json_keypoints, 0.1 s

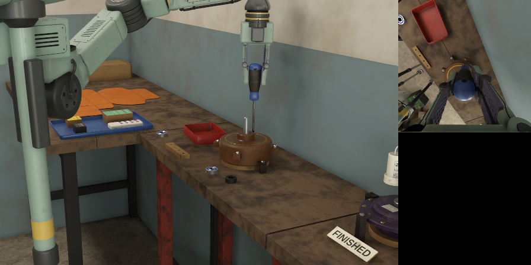R 734 -195 1017, -2 0 -100, 66 -75 -1, 31. Base. Camera -400 -1068 1282, 69 66 -28, 69 -72 0
{"arm": {"points": [736.4, -194.3, 1137.3, 716.9, -175.9, 1017.6, 750.5, -213.7, 1017.0]}, "base": [0.0, 0.0, 0.000]}

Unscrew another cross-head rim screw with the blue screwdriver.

{"arm": {"points": [735.2, -192.4, 1135.3, 713.6, -186.5, 1015.6, 752.3, -201.7, 1015.1]}}
